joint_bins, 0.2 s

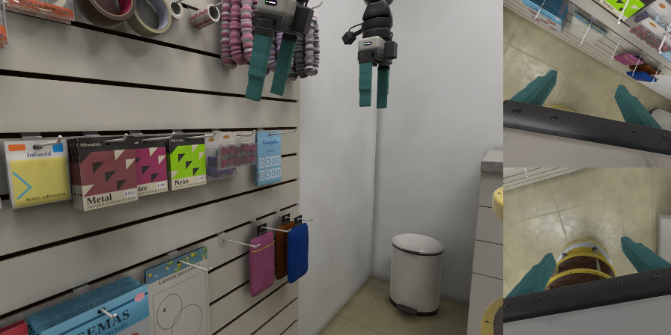R joints -6 15 -2 105 -10 61 9, 541 -158 1063, 0 0 -100, 0 -100 0, 110. L joints -2 12 -5 109 -4 39 14, 611 187 1072, 34 -8 -94, 25 -95 17, 98. Camera 280 621 1009, 64 -76 -14, -76 -65 -2

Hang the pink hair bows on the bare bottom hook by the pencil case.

128 128 128 128 128 128 128 255 126 126 128 147 136 92 142 220
